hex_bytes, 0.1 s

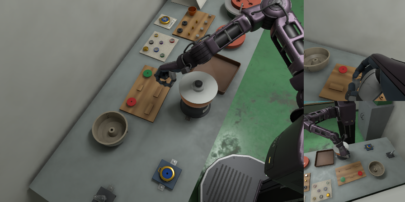R -25 735 476, -29 86 -41, -82 0 57, 6, tips 15 25 91, 15 50 93, 5 37 56, -8 35 50, -18 34 45. Base. Camera 901, -8 87 48, 100 9 0

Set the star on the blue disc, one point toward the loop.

8DF7628678237FE7BEFFF800800800800800800800800800800800800800800800800800800
